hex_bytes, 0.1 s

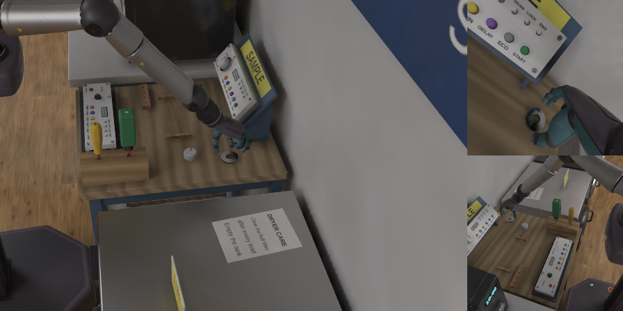R 51 1167 1399, 0 100 0, 98 0 21, 64, tips 15 7 124, 24 86 125, 6 86 125, -10 41 66, -22 39 60. Base. Camera 1209, 3 65 76, 100 -5 0

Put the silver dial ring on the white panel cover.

8007FB83E800800800545800800800800800800800800800800800800800800800800800800
